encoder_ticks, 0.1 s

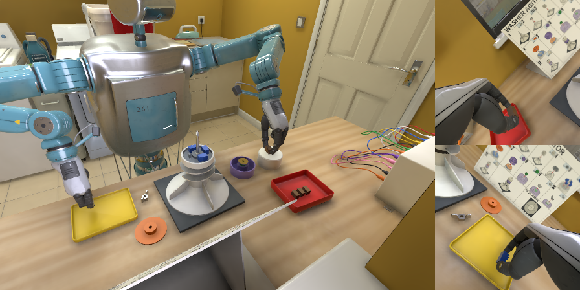R joints 123 82 -123 141 58 -69 73, 396 -297 849, -19 6 -98, 98 -10 -20, 9, tips 15 30 124, 15 64 125, 7 44 67. L joints 131 41 -116 102 79 -55 55, 600 177 972, 0 0 -100, -98 20 0, 9, tips 15 -30 124, 15 -63 125, 7 -45 63. Torso joints 206. Base. Camera 932 -271 1328, -66 51 -56, 58 81 4
3450,2978,652,3658,2708,1266,2877,9,15,30,124,15,64,125,7,44,67,3539,2519,728,3212,2951,1424,2676,9,15,-30,124,15,-63,125,7,-45,63,206,0,0,2048

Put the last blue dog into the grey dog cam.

3451,2877,746,3656,2788,1188,2937,0,16,44,120,17,50,121,7,44,64,3496,2546,707,3143,2954,1481,2591,0,17,-44,120,17,-48,120,7,-45,63,205,0,0,2048
